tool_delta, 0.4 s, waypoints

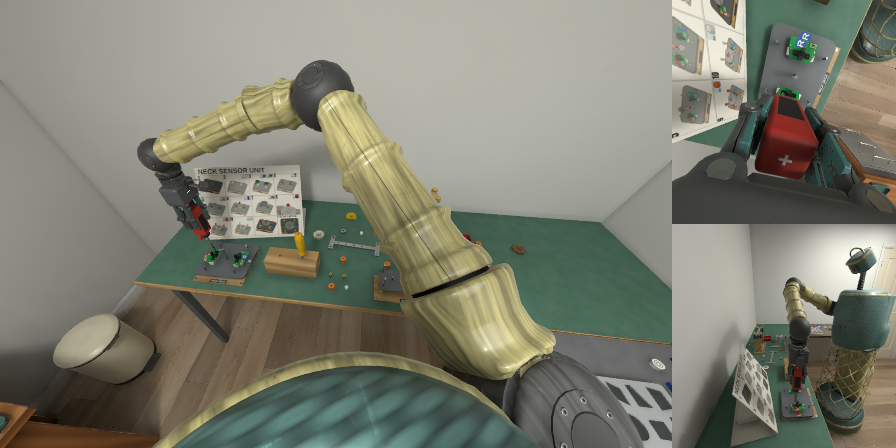R -467 510 552, 1 100 0, -13 0 -99, 42. Base. Head -24 44. Camera 724, 0 69 72, 100 0 0

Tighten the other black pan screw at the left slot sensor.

R500501509500500501490 B500500500
